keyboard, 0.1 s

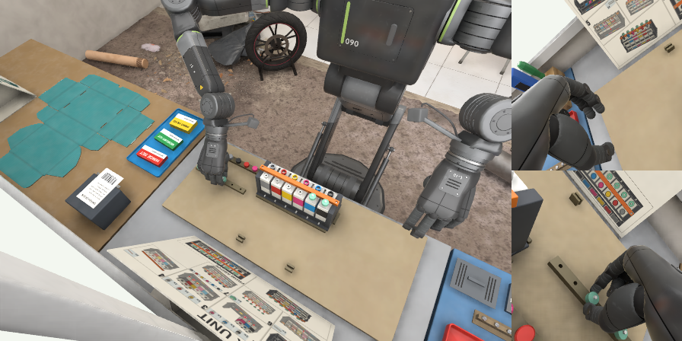R -156 738 473, 0 100 0, -25 0 -97, 5, tips 15 32 124, 16 60 125, 6 44 74, -10 41 65, -21 39 59. L 281 568 255, 0 100 0, 54 0 84, 40, tips 15 -19 124, 24 -74 125, 6 -74 125, -10 -41 66, -22 -39 59. Base. Camera 772, -7 83 56, 100 8 0

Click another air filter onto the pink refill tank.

R> x5 L> x1
